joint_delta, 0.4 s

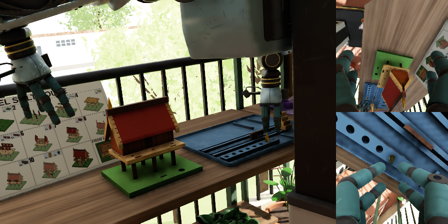R joints 46 96 -96 127 57 -49 109, 245 -375 73, 0 0 -100, 42 -91 0, 18, tips 19 -17 131, 19 17 131, -19 18 131, -19 -18 131. L joints 47 71 -47 115 88 -88 -137, 423 276 258, 2 -21 -98, 100 7 0, 112, tips 19 66 131, 19 -66 131, -19 -66 131, -19 66 131. Torso joints 798. Base. Camera -298 556 398, 73 -65 -23, -68 -73 -11

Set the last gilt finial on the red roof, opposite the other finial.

R497496498494497503503499t500500500i500500500m500500500r500500500 L500500500500500500500499i500500500m500500500r500501500 B500500500
